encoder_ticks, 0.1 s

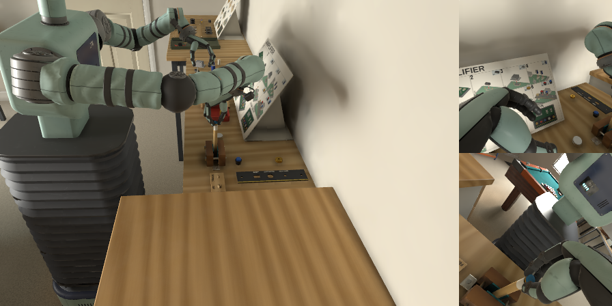R joints 88 24 -73 59 -114 135 8, 468 -45 149, 0 0 -100, -100 6 0, 5, tips 12 31 104, 20 48 105, 5 48 105. L joints 18 64 4 131 97 -78 81, 425 226 243, 0 -64 -77, -100 0 0, 44, tips 12 -11 105, 20 -68 106, 5 -68 106. Torso joints 267. Base. Camera 429 -927 673, 8 80 -59, 100 -7 3
3049,2326,1213,2722,756,3586,2143,5,12,31,104,20,48,105,5,48,105,2248,2777,2093,3536,3156,1163,2967,44,12,-11,105,20,-68,106,5,-68,106,267,0,0,2048

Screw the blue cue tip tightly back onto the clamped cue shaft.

2929,2377,1395,2824,756,3459,2530,0,14,41,101,19,43,103,5,44,103,2246,2777,2094,3536,3157,1163,2967,44,12,-11,105,20,-67,106,5,-67,106,267,0,0,2048
